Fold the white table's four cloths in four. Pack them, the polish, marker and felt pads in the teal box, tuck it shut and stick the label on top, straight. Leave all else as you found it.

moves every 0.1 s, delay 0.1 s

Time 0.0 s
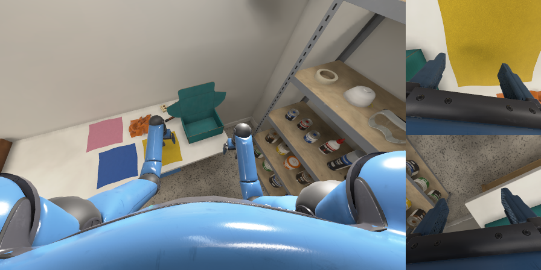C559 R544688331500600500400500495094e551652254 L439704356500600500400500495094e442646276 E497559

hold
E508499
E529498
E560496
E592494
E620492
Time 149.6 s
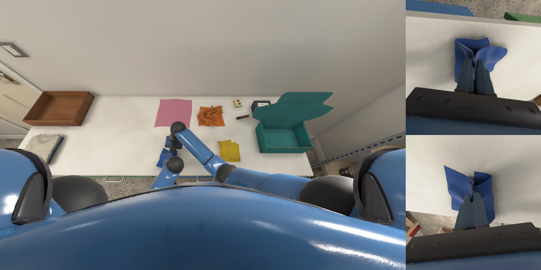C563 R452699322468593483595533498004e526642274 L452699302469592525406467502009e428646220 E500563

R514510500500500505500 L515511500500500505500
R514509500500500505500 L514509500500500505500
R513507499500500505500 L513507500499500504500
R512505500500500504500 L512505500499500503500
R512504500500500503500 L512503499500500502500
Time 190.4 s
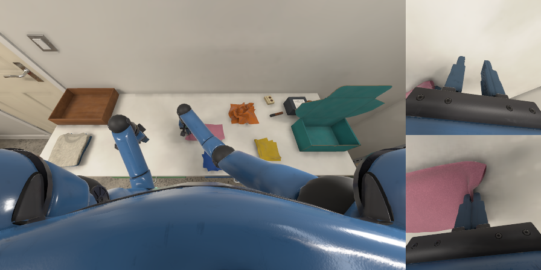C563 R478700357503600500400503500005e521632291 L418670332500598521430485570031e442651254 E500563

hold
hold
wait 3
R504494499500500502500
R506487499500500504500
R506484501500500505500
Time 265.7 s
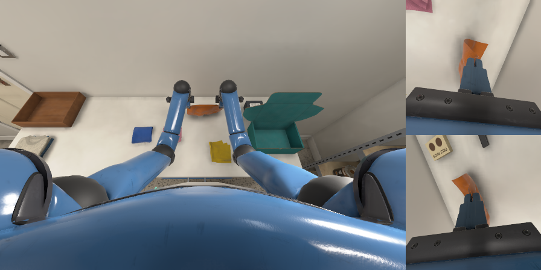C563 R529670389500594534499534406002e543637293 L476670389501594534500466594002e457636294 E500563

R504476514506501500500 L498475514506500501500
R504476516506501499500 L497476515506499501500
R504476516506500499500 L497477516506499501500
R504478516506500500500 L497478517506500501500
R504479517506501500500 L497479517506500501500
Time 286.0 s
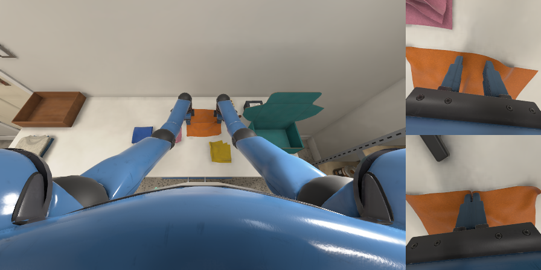C563 R530710383500600500499500400002e542625308 L475707383500600500501500600044e458626308 E500563

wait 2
L500501501
L500502501
L500504500
L501505500
L501506501
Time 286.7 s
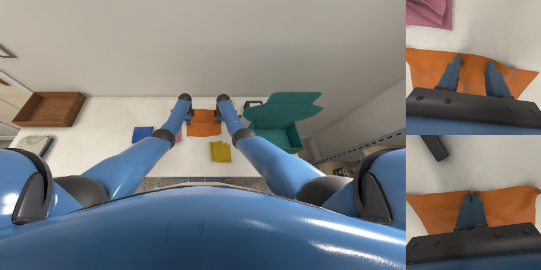C563 R530710383500600500499500400002e542625308 L474708383500600500501500600044e458626308 E500563

L500507501
hold
hold
R500503500 L500503500
L500503500500500500495
hold
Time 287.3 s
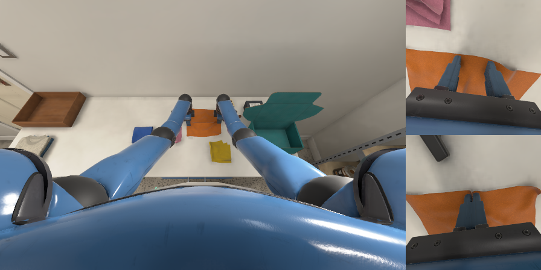C563 R530710383500600500499500400002e542625308 L475710383500600500501500600044e459624310 E500563

hold
hold
hold
hold
L500503500500500500496
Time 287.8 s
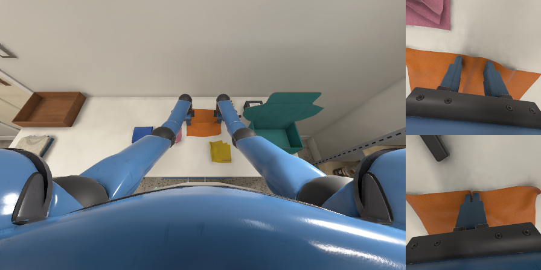C563 R530710383501600500499500400002e542625309 L475710383500600500501500600039e459624310 E500563

hold
L500503500500500500496
hold
L500503499500500500496
hold
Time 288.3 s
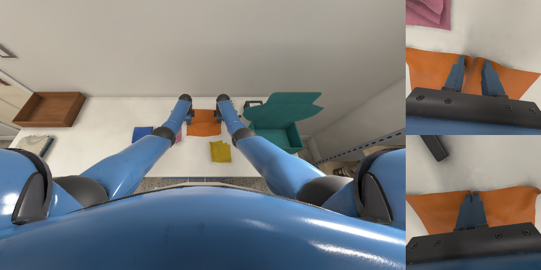C563 R530710383501600500499500400002e542625309 L475710383500600500501500600028e459624310 E500563

hold
L500503500499500500496
hold
hold
hold
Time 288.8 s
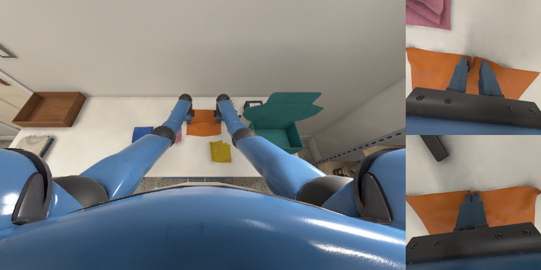C563 R530710383501600500499500400002e542625309 L475710384500600500501500600024e459624311 E500563

hold
L499503500500500500496
hold
L500503499
hold
L500503499500500500496
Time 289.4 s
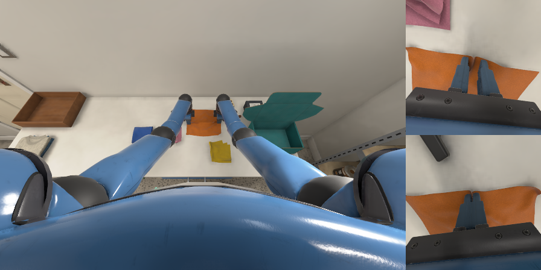C563 R530710383500600500499500400002e542625309 L475710384500600500501500600020e459624310 E500563

hold
hold
hold
L499503499499500500495
hold
L500503500
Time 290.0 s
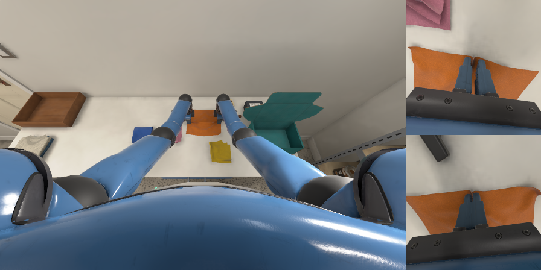C563 R530710383501600500499500400002e542625309 L475710383500600500501500600012e459624310 E500563

hold
L500503500500500500497
hold
hold
hold
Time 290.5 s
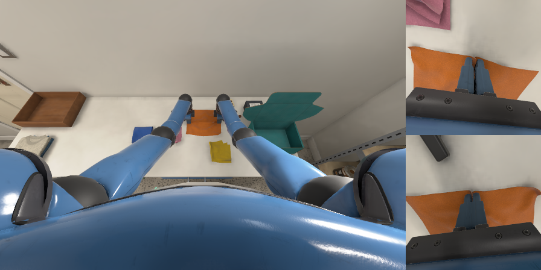C563 R530710383501600500499500400002e542625309 L475710384500600500501500600008e459624310 E500563

L499503499500500500497
hold
L500503500499500500505
hold
L500503499500500500495
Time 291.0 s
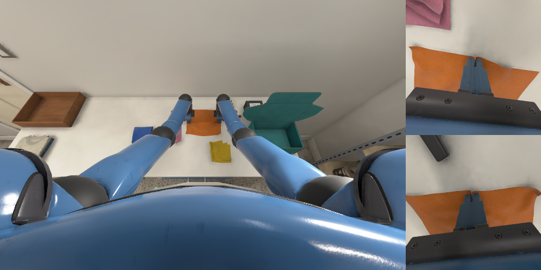C563 R530710383500600500499500400002e542625309 L475710384500600500501500600002e459624310 E500563

hold
hold
hold
hold
hold
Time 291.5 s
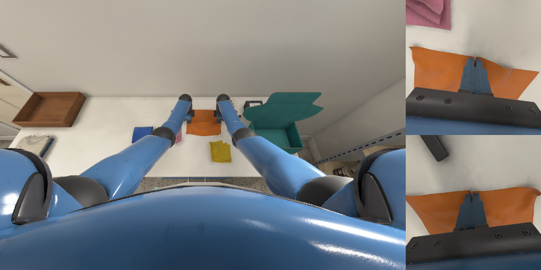C563 R530710383501600500499500400002e542625309 L475710383500600500501500600002e459624310 E500563

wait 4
L499502500
L499502500499500500510
L500502500500500500507
hold
hold
L500502500499500500507
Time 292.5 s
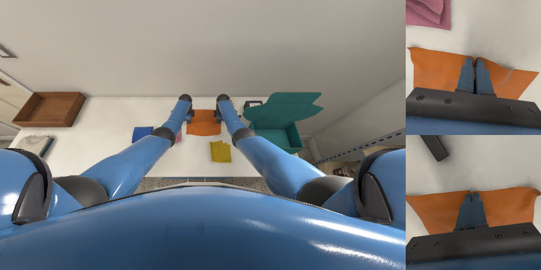C563 R530710383501600500499500400002e542625309 L475710383500600501501499600008e459624310 E500563

hold
hold
hold
L500502499500500500508
hold
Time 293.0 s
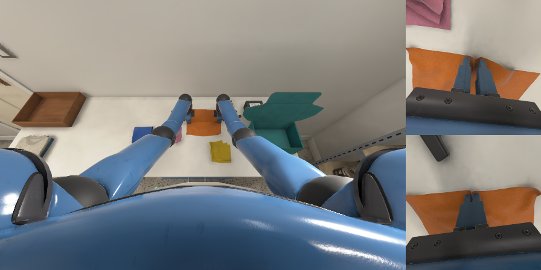C563 R530710383501600500499500400002e542625308 L475710383500600500501500600021e459624310 E500563

L500502500500500500508
hold
L500502500500500500508
hold
hold
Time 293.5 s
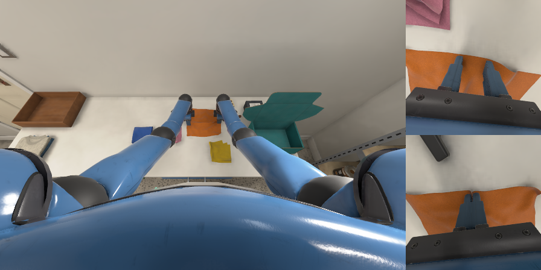C563 R530710383501600500499500400002e542625308 L475710384500600500501500600038e459624310 E500563

L499500500
L499497500499500500504
L500494502
L501493503
L500497504
L500501505
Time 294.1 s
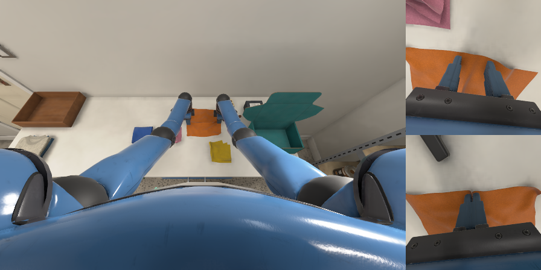C563 R530710383501600500499500400002e542625308 L475707384500600500501500600042e459624310 E500563

L500503504
L500503502500500500503
L500504501
L500504501
L500504500
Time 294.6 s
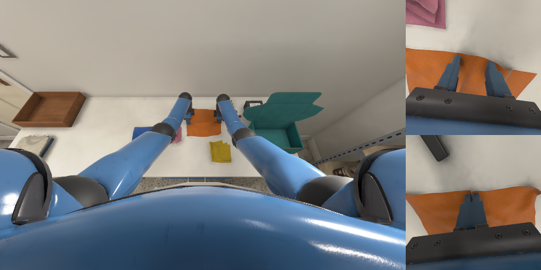C563 R530710383501600500499500400002e542625308 L474709385500600500501500600045e459621313 E500563

L500504501
hold
L500503500500500500497
hold
hold
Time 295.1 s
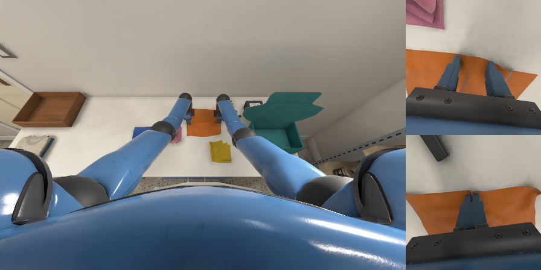C563 R530710383501600500499500400002e542625309 L474710386500600500501500600045e459620314 E500563

L500503499500500500509
hold
hold
L500503500499500500497
hold
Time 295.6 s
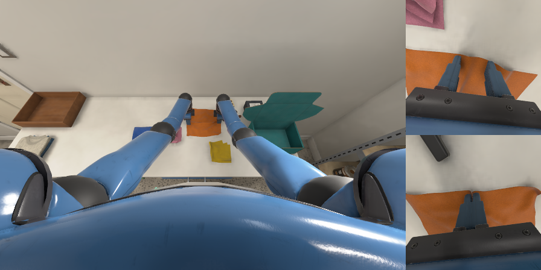C563 R530710383501600500499500400002e542625309 L475710386500600500501500600044e459620314 E500563

hold
L500503499
L500503499500500500497
hold
hold
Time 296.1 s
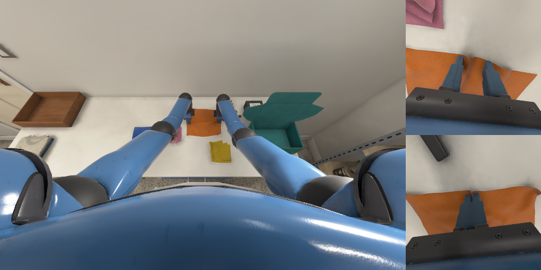C563 R530710383501600500499500400002e542625309 L475710386500600500501500600036e459620314 E500563

L500503499500500500495
hold
hold
hold
L500503499499500500497
hold
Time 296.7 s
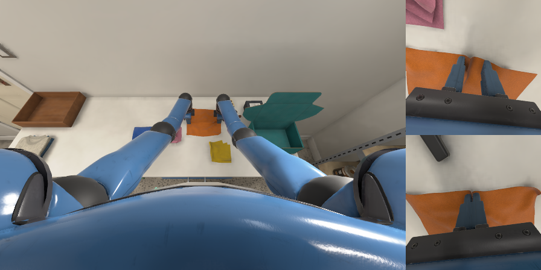C563 R530710383501600500499500400002e542625309 L475710386500600500501500600031e459620313 E500563

hold
hold
hold
L500503499500500500495
hold
